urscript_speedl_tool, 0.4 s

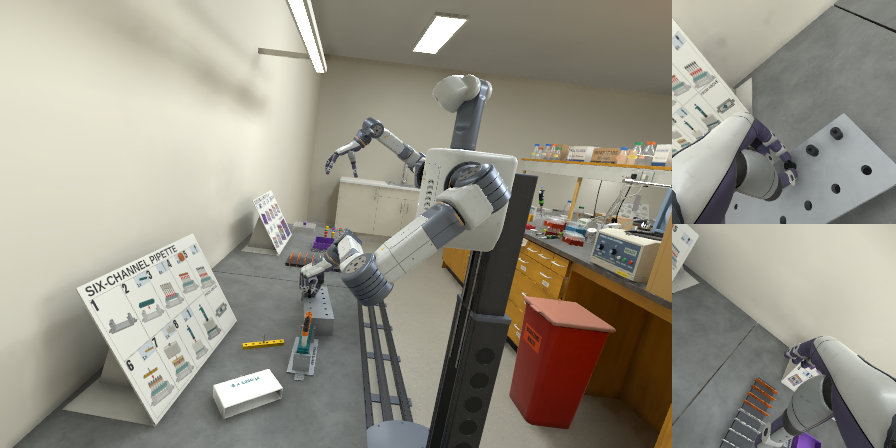R 36 103 1436, 0 100 0, -100 0 -2, 96, tips 15 -12 123, 21 106 124, 4 106 125, -13 107 122, -28 104 102. L -31 492 1085, 0 100 0, 100 0 7, 2, tips 15 -35 124, 16 -58 125, 6 -44 73, -10 -40 64, -21 -39 58. Base. Camera 565, 3 22 98, 99 -12 0

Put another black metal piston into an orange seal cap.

speedl(in_tool([0.000, 0.000, 0.000, 0.00, 0.00, 0.00]), a=5) # right
rq_move(0) # right
set_thumb([0.000, 0.000, 0.000]) # right
set_index([0.000, 0.000, 0.000]) # right
set_middle([0.000, 0.000, 0.000]) # right
set_ring([0.000, 0.000, 0.000]) # right
set_little([0.000, 0.000, 0.000]) # right
speedl(in_tool([-0.007, 0.001, -0.078, 0.00, 0.00, 0.00]), a=5) # left
rq_move(255) # left
set_thumb([-0.002, 0.004, 0.001]) # left
set_index([0.000, 0.000, 0.000]) # left
set_middle([0.000, 0.000, -0.007]) # left
set_ring([0.000, 0.000, -0.007]) # left
set_little([0.000, -0.003, -0.005]) # left
set_base([0.000, 0.000, 0.000])
